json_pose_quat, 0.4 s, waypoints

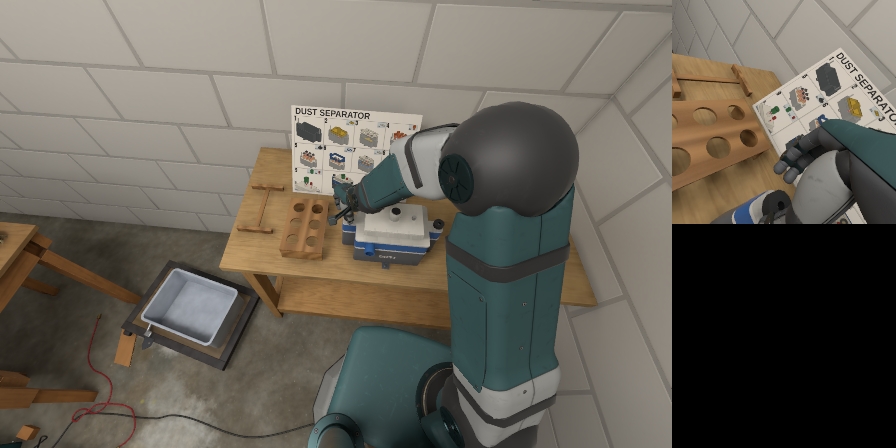R 441 336 152, 0 -1 -100, 76 65 -1, 42, tips 9 13 125, 21 70 125, 4 70 125. Base. Head 21 58. Camera 3 195 826, 49 19 -85, 35 -94 0
{"arm": {"position": [0.441, 0.336, 0.152], "rotation": [0.001, 0.421, 0.907, -0.004], "gripper": 0.042, "thumb": [0.009, 0.013, 0.125], "index": [0.021, 0.070, 0.125], "middle": [0.004, 0.070, 0.125]}, "base": [0.000, 0.000, 0.000], "head": [0.360, 1.017]}

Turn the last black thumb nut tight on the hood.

{"arm": {"position": [0.409, 0.325, 0.153], "rotation": [0.001, 0.413, 0.911, 0.002], "gripper": 0.030, "thumb": [0.016, 0.025, 0.124], "index": [0.021, 0.069, 0.125], "middle": [0.004, 0.070, 0.126]}, "base": [0.000, 0.000, 0.001]}
